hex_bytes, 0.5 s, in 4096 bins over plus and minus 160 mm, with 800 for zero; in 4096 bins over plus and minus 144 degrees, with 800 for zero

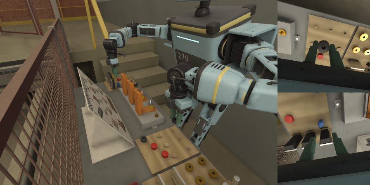R -190 431 972, 1 100 0, 41 0 -91, 42. L 141 431 479, 1 100 0, 40 -1 -92, 28. Base. Camera 546, -2 52 85, 100 4 0

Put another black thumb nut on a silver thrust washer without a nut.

8008008008008008009F27B01F1773800800800FF9800800800
